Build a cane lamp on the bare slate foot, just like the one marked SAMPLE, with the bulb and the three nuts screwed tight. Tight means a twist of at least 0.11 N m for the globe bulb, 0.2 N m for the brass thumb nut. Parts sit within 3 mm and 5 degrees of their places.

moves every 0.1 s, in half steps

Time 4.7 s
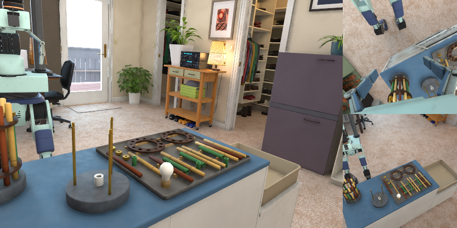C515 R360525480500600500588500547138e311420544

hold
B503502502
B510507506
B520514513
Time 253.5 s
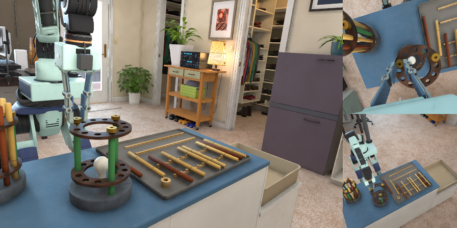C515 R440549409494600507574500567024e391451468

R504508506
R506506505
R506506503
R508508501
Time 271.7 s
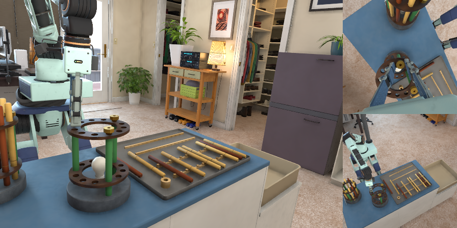C515 R438551409493600506448491585033e384453464

R500500500507388493500
R500502500507390493500
R498502500507390493500
R500500500508390495500e474518482
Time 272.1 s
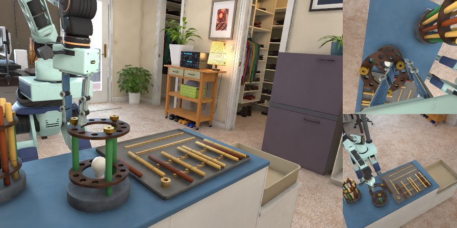C515 R438551409493600506402492518033e380455461

R500500500508398495467
R500502498506442496500
R500500500502482498500
hold
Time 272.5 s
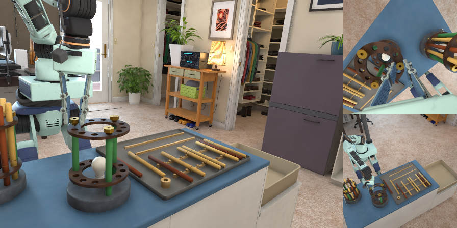C515 R438551409494600506402495481024e377458458

hold
hold
R500500502498510500500
R500500502496550502500
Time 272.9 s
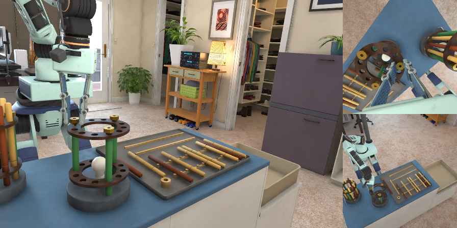C515 R438551409494600505401495489024e376458459

R502500502495590506500
R502500502493606509500
R502498502493610509500
R504498502493610509500
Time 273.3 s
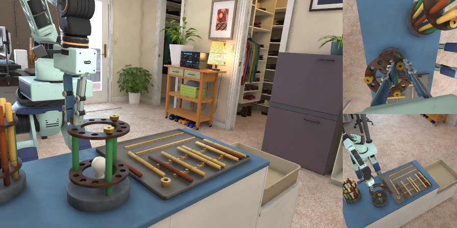C515 R438551409494600506423492563024e380454462

R504498500495608508500
R506498499493608507500
R506498499493610507500e521494512
R506498499493610507500
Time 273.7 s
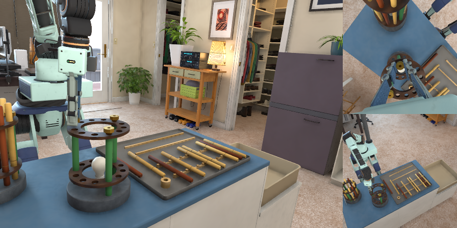C515 R438551409493600507494493600024e385452465

R506498497493608507500
R506498497493608507500
R506498497490610505500
R506498496490610505500
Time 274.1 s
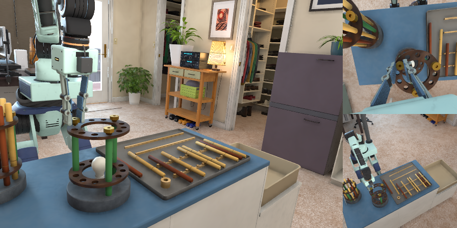C515 R438551409493599508561498579024e390451468

R506498496491610507500
R506498496491608507500
R506496496489608507500
R504496496491610509500
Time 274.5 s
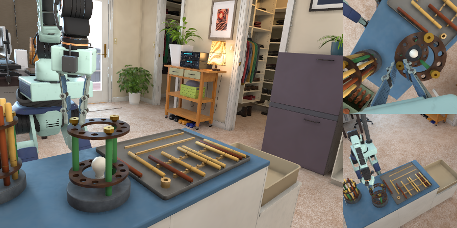C515 R438551409495600508600505509024e395449471

R504496496491610509500e521498512
R504496496491610509500
R504496496491610509500
R504496496493608509500
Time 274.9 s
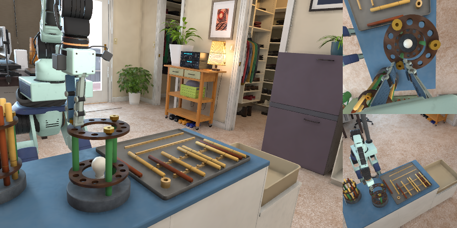C515 R438551409495600507573509432024e399449474

R504494496493608507500
R502494496493610507500
R502494498493610509500
R502494498493610509500
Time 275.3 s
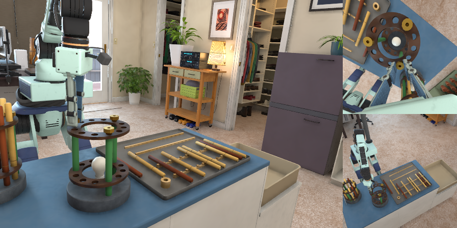C515 R438551409494600507489506401024e405449478

R502494498491608507500
R502496498491608507500
R504496498495598506500
R504496500496558504500
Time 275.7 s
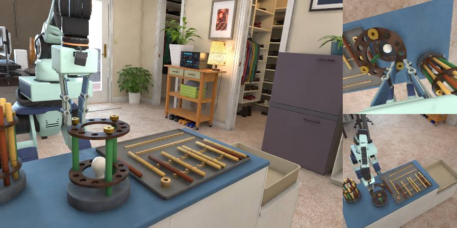C515 R438551409494600507428501431024e410450480

R504496500496518502500
hold
hold
R500500500500500500500
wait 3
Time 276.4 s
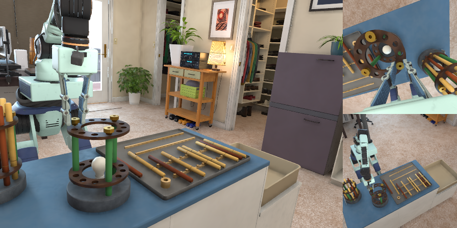C515 R438551409494600506422500437024e411451481

R500500500500498500510
R502498500500498500509
R502496500
R500496500498500500500
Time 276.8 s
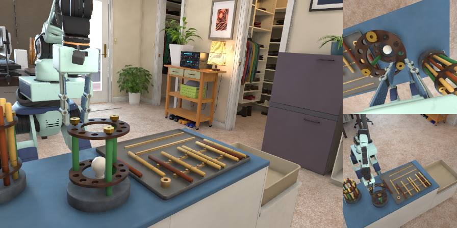C515 R438551409494600506423499437034e411451481

R500498500498494500500
R500500500502458498500
R500502500506416496500
R498500500507394493500
